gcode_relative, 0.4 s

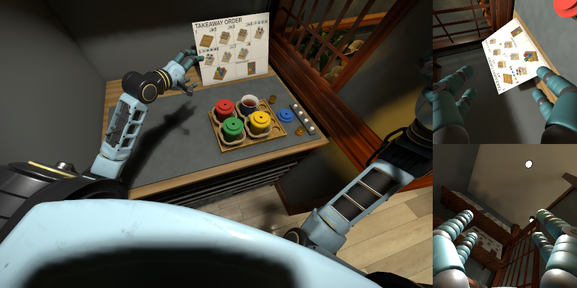R 370 -228 1410, 10 33 94, 4 -94 33, 85, tips 18 -50 131, 19 50 131, -19 50 131, -19 -50 131. L 574 247 1128, 91 -28 -30, -23 26 -94, 83, tips 19 50 131, 19 -49 131, -19 -50 131, -19 50 131. Base. Head 17 60. Camera 117 20 1471, 48 15 -87, 29 -96 0

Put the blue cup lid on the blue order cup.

T1 G91 G1 X-0.1 Y-0.3 Z0.0 A0.0 B0.0 C0.0 S84.9
T2 G91 G1 X-0.1 Y-0.3 Z0.1
M100 (base) 21.9 -22.1 13.8
